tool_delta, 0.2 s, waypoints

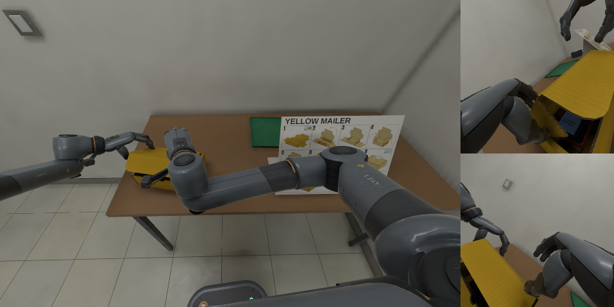R -177 414 380, -26 85 45, -22 -51 83, 52, tips 17 13 124, 27 81 125, 6 81 124, -16 81 121. L -341 523 463, 45 88 11, -59 39 -71, 52, tips 17 -12 124, 27 -81 125, 6 -81 125, -16 -81 121. Base. Head -7 49. Camera 1377, 0 75 66, 100 0 0

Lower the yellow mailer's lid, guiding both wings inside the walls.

R568498518477478512499t500500500i500499500m500500500r500500500 L499500501500500500498t501499500i500503500m500500500r500500500 B500500500
